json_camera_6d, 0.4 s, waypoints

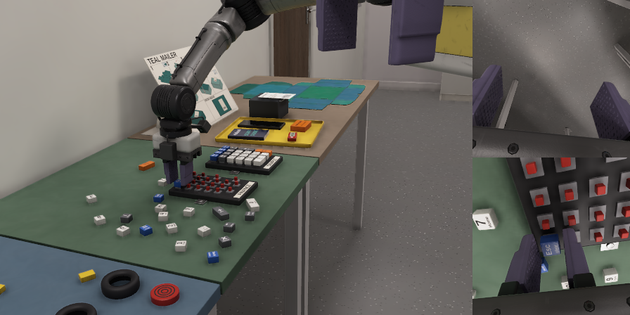R -128 44 1114, 3 94 33, 92 10 -38, 26. L 118 -101 431, 3 94 33, -38 -29 88, 94. Camera 1207, -4 -94 -33
{"right": {"position": [-0.128, 0.044, 1.114], "rotation": [0.394, -0.320, 0.861, 0.918, 0.104, -0.382], "gripper": 0.026}, "left": {"position": [0.118, -0.101, 0.431], "rotation": [-0.924, 0.157, -0.349, -0.381, -0.295, 0.876], "gripper": 0.094}}

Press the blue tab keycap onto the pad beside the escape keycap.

{"right": {"position": [-0.141, 0.032, 1.097], "rotation": [0.395, -0.322, 0.861, 0.918, 0.101, -0.383], "gripper": 0.026}, "left": {"position": [0.118, -0.101, 0.432], "rotation": [-0.924, 0.157, -0.347, -0.380, -0.295, 0.877], "gripper": 0.094}}
